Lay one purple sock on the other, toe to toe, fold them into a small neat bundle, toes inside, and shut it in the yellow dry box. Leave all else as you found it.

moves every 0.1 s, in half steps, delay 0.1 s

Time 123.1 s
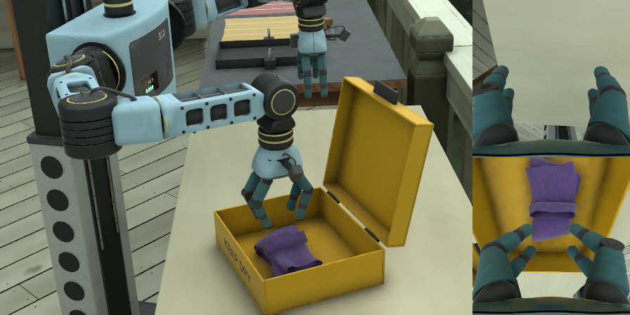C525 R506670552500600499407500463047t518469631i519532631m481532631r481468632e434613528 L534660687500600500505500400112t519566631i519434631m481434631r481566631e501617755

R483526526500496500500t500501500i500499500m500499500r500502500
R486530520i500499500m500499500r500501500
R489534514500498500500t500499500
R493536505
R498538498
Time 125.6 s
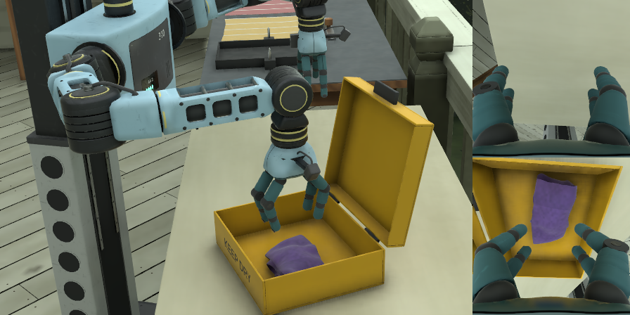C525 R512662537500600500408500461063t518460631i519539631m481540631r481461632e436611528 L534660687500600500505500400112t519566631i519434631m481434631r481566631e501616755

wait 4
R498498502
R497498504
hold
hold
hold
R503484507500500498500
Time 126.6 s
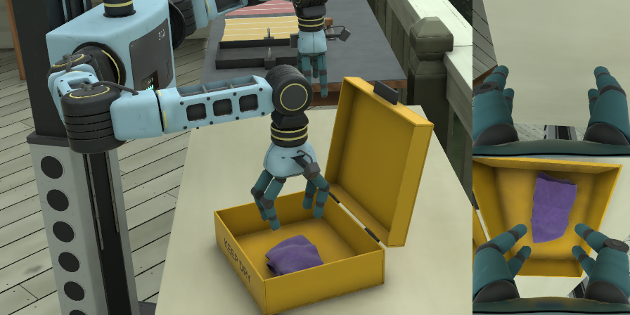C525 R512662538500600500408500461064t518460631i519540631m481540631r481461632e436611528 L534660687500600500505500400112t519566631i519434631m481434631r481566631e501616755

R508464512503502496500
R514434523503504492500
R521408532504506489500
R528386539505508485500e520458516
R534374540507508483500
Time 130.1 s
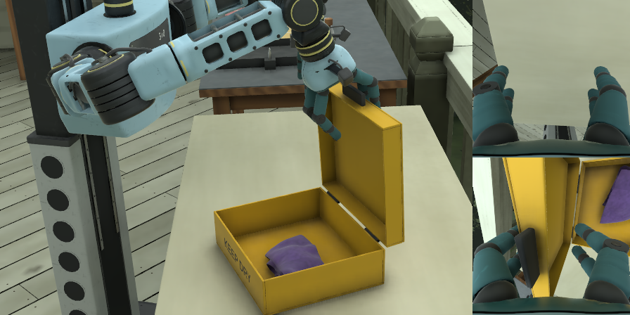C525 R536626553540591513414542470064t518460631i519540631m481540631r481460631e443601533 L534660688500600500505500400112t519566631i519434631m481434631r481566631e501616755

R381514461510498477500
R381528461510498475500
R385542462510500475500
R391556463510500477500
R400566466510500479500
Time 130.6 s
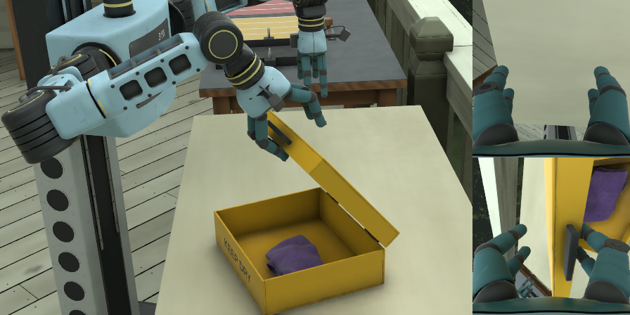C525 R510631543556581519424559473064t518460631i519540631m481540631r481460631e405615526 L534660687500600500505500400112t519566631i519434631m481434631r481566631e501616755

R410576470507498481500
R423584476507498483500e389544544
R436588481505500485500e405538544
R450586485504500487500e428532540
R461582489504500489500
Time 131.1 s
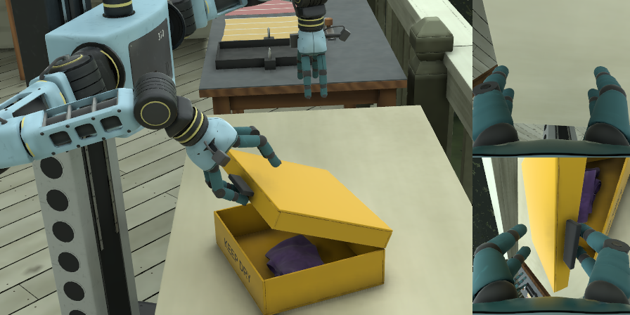C525 R495646538565572523432569476065t518460631i519541631m481541631r481460631e385623532 L534660687500600500505500400112t519566631i519434631m481434631r481566631e501616755

R473574493504500490500
R481562495503500494500
R486548498503500496500m500499500
R490536498
R492526501500500498500
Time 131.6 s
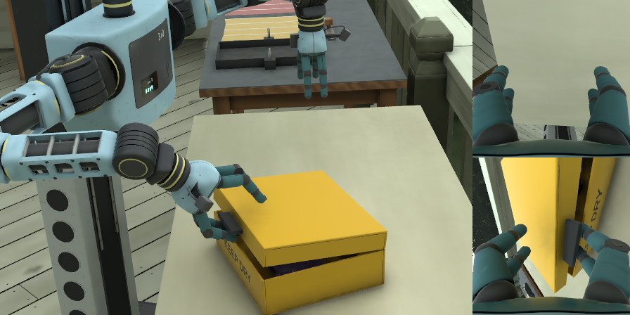C525 R490661536570567525437575478065t518460631i519541631m481541631r481460631e376626538 L534660687500600500505500400112t519566631i519434631m481434631r481566631e501616755

R494518499i500499500
R496512501
R498510502
R498508502
R498508502
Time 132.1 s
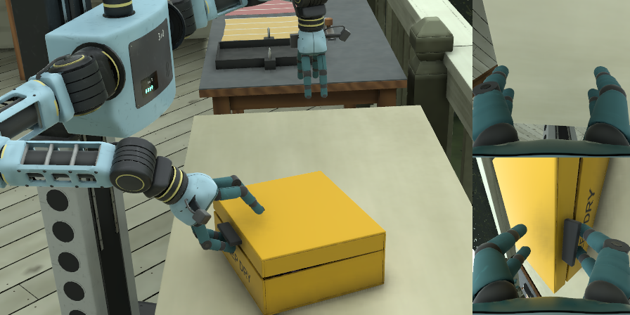C525 R489665536571566525438575478065t518460631i519541631m481541631r481460631e375626539 L534660687500600500505500400112t519566631i519434631m481434631r481566631e501616755

R498508500m500498499
R498508500i500498499
R494504499499500504500t500496500i500503500m500503500r500496501
R488498498496500510500i500504500m500505500
R484480497492500521500t500489500i500512500m500512500r500489500
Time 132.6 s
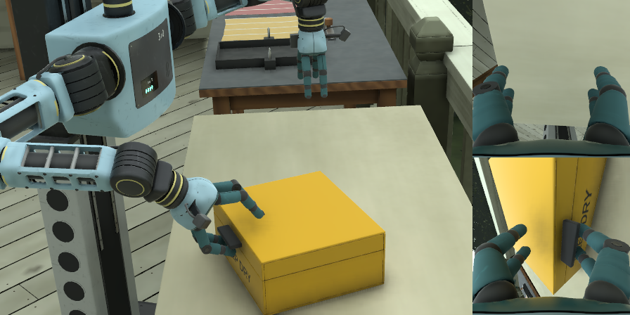C525 R489667536570566525437575478064t518459631i519540631m481539631r481459631e375626538 L534660687500600500505500400112t519566631i519434631m481434631r481566631e501616755

R484458497488500536500t500490500i500512500m500512500r500489500
R494430501483500550500t500491500i500511500m500510500r500490500
R510408504479500559500t500489500i500512500m500512500r500488500
R525396508478500559500t500491500i500510500m500510500r500490500
R534394512481500551500t500490500i500511500m500511500r500489500
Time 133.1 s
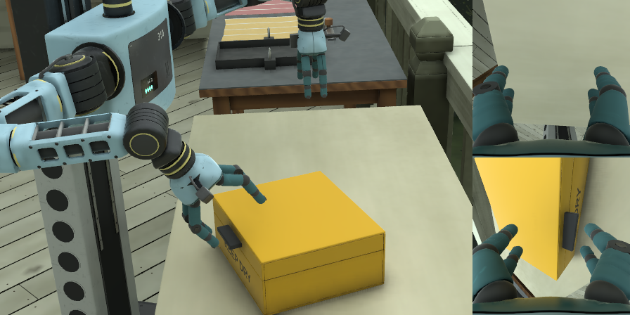C525 R487658535551584519421554472093t518445631i519554631m481554631r481446631e383622533 L534660687500600500505500400112t519566631i519434631m481434631r481566631e501616755

R536404514485500540500t500493500i500508500m500508500r500492500
R528424515489500529500
R518450511493500519500
R509474508
hold
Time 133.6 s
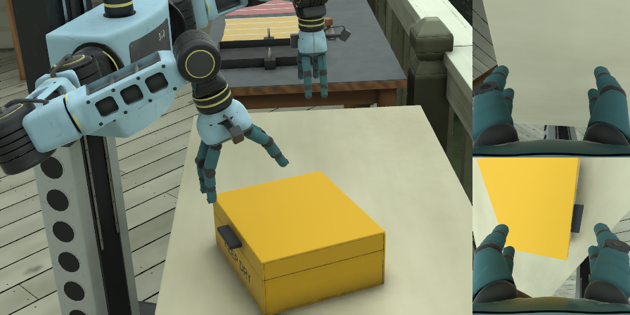C525 R492641537525596509409527468112t518434631i519566631m481566631r481434631e407615526 L534660687500600500505500400112t519566631i519434631m481434631r481566631e501616755

R500496502
hold
hold
hold
hold
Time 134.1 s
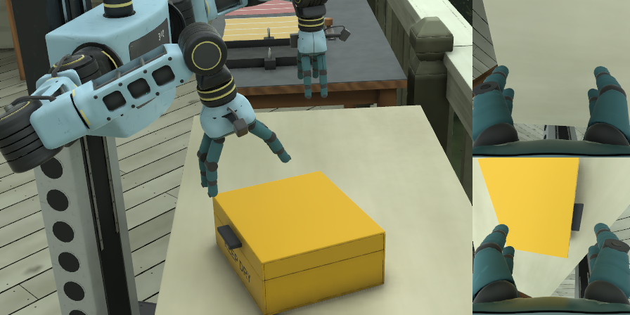C525 R493640537524597509409525468112t518434631i519566631m481566631r481434631e409615525 L534660687500600500505500400112t519566631i519434631m481434631r481566631e501616755

hold
hold
hold
hold
hold
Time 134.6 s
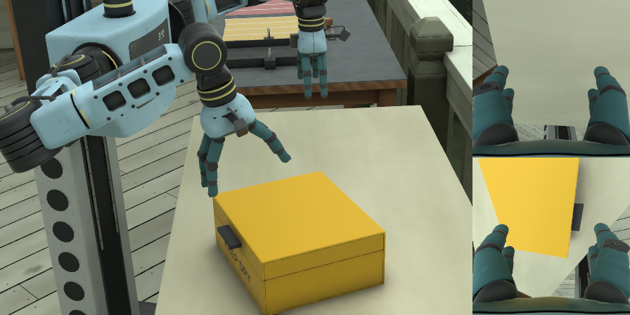C525 R493640537524597509409525468112t518434631i519566631m481566631r481434631e409615525 L534660687500600500505500400112t519566631i519434631m481434631r481566631e501616755

done
